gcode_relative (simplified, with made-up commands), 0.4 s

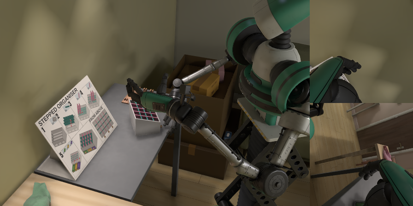R 316 -328 810, 49 10 -86, -2 99 11, 68, tips 15 5 124, 24 88 125, 7 89 126, -10 40 66, -22 39 59. L 501 75 1333, -4 -98 17, -99 7 13, 96, tips 15 12 123, 21 -106 124, 4 -106 125, -13 -107 122, -28 -104 102. Base. Camera 710 1082 1920, -19 -81 -55, -98 22 1

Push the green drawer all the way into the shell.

T1 G91 G1 X-31.5 Y-47.7 Z30.7 A0.0 B0.0 C0.0 S68.8
T1 M100 (thumb) 1.4 0.0 0.0
